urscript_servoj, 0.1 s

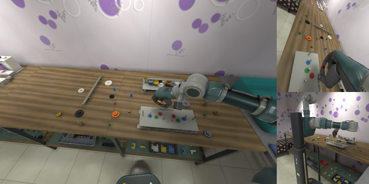R joints 73 72 -80 127 78 -51 6, 441 -148 130, 0 1 -100, 65 76 1, 2, tips 17 34 106, 18 58 107, 6 45 64, -10 41 58, -21 41 52. Torso joints 672. Base. Camera 131 -10 592, 67 -5 -74, -7 -100 0
servoj([1.2724, 1.2582, -1.3995, 2.2101, 1.3613, -0.8839, 0.1120])
rq_move(249)
set_thumb([0.017, 0.034, 0.106])
set_index([0.018, 0.058, 0.107])
set_middle([0.006, 0.045, 0.064])
set_ring([-0.010, 0.041, 0.058])
set_little([-0.021, 0.041, 0.052])
set_torso([0.672])
set_base([0.000, 0.000, 0.0000])

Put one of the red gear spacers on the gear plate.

servoj([1.2029, 1.2871, -1.4263, 2.1698, 1.3602, -0.8055, 0.0153])
rq_move(255)
set_thumb([0.018, 0.037, 0.105])
set_index([0.019, 0.054, 0.106])
set_middle([0.006, 0.045, 0.065])
set_ring([-0.009, 0.041, 0.058])
set_little([-0.021, 0.040, 0.053])
set_base([0.000, 0.000, 0.0001])
